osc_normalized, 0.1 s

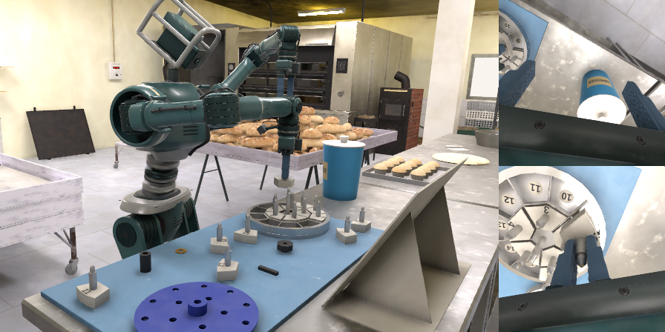R 435 -10 145, -1 0 -100, -21 98 0, 13. L 356 218 375, 0 0 -100, 0 100 0, 110. Base. Camera 781 -1221 436, -35 91 -21, 93 37 3

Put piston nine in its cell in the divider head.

[0.001, 0.007, -0.097, 0.000, 0.000, 0.000, 1.00, 0.000, 0.000, 0.000, 0.000, 0.000, 0.000, -1.00, 0.000, 0.000, 0.000]
